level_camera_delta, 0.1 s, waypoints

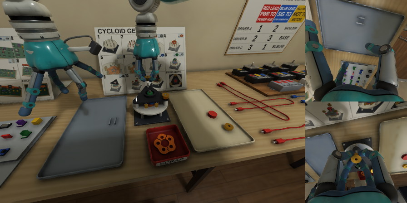R -19 162 354, 0 100 0, 69 1 -73, 19, tips 0 -16 123, 16 0 123, 0 16 123, -16 0 123. L -215 153 232, -1 100 0, 91 1 -42, 62, tips 0 37 123, 96 0 108, 0 -38 123, -95 0 110. Base. Head -10 38. Camera 284, 0 62 79, 100 0 0

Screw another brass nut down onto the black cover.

R500506500501476500486t500514493i480500489m501481490r518500490 L501500500500501500499t500500500i500500500m500500500r498500498 B500500500
